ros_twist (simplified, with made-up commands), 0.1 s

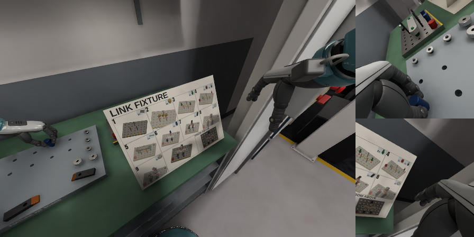R 406 -208 278, 0 0 -100, 100 0 0, 96, tips 15 -12 123, 21 106 124, 4 106 125. L 442 564 52, 0 0 -100, -76 65 0, 13, tips 15 -32 125, 22 -60 126, 4 -59 125. Base. Camera 162 3 476, 72 2 -69, 3 -100 0

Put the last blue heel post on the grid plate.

right_twist: {linear: {x: 0.000, y: 0.000, z: 0.000}, angular: {x: 0.00, y: 0.00, z: 0.00}}
right_gripper: {position: 0.096}
right_thumb: {thumb_x: 0.000, thumb_y: 0.000, thumb_z: 0.000}
right_index: {index_x: 0.000, index_y: 0.000, index_z: 0.000}
right_middle: {middle_x: 0.000, middle_y: 0.000, middle_z: 0.000}
left_twist: {linear: {x: 0.022, y: -0.027, z: 0.168}, angular: {x: 0.00, y: 0.00, z: 0.00}}
left_gripper: {position: 0.000}
left_thumb: {thumb_x: 0.000, thumb_y: 0.000, thumb_z: 0.000}
left_index: {index_x: 0.000, index_y: 0.000, index_z: 0.000}
left_middle: {middle_x: 0.000, middle_y: 0.000, middle_z: 0.000}
cmd_vel: {linear: {x: 0.000, y: 0.000}, angular: {z: 0.00}}
